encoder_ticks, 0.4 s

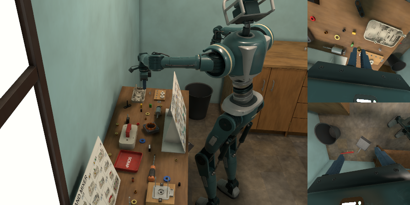R joints 59 58 -69 69 -103 80 -48, 499 -460 130, -1 -1 -100, -83 55 1, 92. L joints 88 45 -110 79 -85 69 78, 522 290 149, -2 -2 -100, 71 -71 0, 12. Torso joints 478. Base. Camera -795 1560 1275, 57 -59 -56, -71 -70 2
2723,2712,1266,2828,878,2959,1502,92,3045,2556,796,2942,1078,2830,2936,12,478,0,0,2048

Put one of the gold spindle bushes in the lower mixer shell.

2723,2712,1266,2827,878,2959,1502,92,3017,2509,819,2864,1086,2848,2548,0,478,0,0,2048
